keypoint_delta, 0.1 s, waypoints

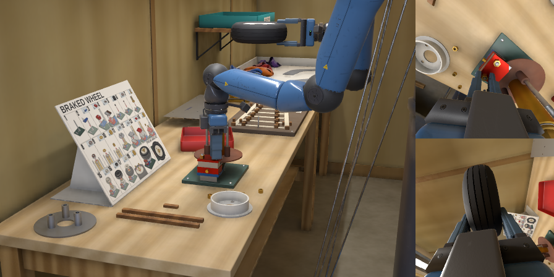R 263 154 1937, -99 0 16, 0 100 0, 68. L 21 458 1441, 0 100 0, -14 0 99, 18. Camera 556, 0 28 96, 100 1 0

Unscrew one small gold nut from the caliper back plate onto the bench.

R500500499502505500499484501 L500501500525499495477499505
